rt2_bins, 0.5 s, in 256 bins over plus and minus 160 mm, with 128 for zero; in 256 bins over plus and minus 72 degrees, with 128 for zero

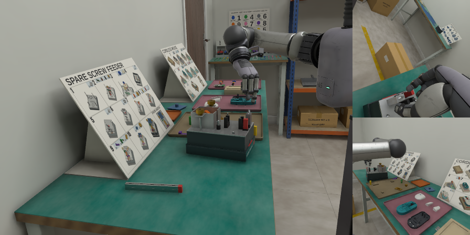R 344 -7 153, -1 4 -100, -5 100 4, 15, tips 12 20 105, 13 59 106, 6 36 63, -8 34 55. Base. Camera 614 802 369, -6 -95 -30, -99 8 -6

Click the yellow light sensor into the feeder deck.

0 111 98 111 125 128 164 206 128 128 128 128 128 128 128 128 128 128 128 128 128 128 128
